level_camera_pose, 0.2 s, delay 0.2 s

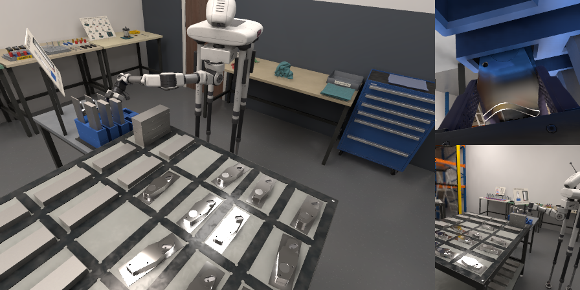R -658 748 1379, -40 70 -59, 83 0 -56, 68. Base. Camera 820, 4 58 81, 100 -6 0
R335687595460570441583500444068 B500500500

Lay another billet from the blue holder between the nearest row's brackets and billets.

R336687595460570441583500444082
